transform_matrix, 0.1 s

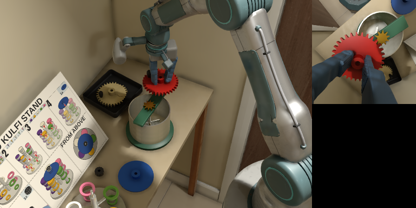R 575 -134 201, 0 0 -100, 63 78 0, 25. Camera -70 607 1234, 43 -49 -76, -75 -66 0
matrix: -0.777 0.629 0.004 0.575 0.629 0.777 -0.001 -0.134 -0.003 0.002 -1.000 0.201; gripper: 0.025

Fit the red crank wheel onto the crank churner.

matrix: -0.775 0.632 0.004 0.575 0.632 0.775 -0.001 -0.134 -0.003 0.002 -1.000 0.191; gripper: 0.000
